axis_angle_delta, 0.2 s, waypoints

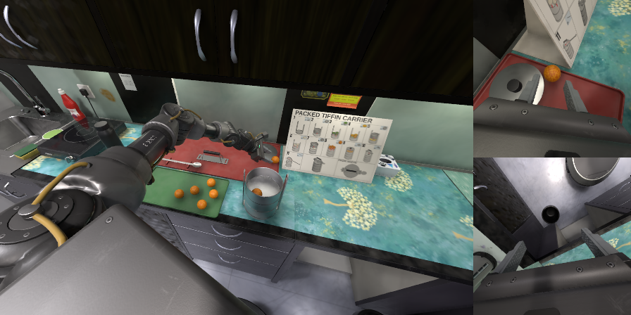R 355 -523 327, 0 0 -100, 0 100 0, 110. L 743 247 57, 54 -52 -66, -81 -54 -24, 48. Base. Head 33 44. Camera 119 45 663, 61 39 -69, 54 -84 0

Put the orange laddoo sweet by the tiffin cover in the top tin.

right position: 0.0 0.0 0.0
left position: 1.2 -1.0 -1.0; rotation: 0.41 0.06 0.91 0.9
base: 0.0 0.0 0.0
head: -0.4 0.1
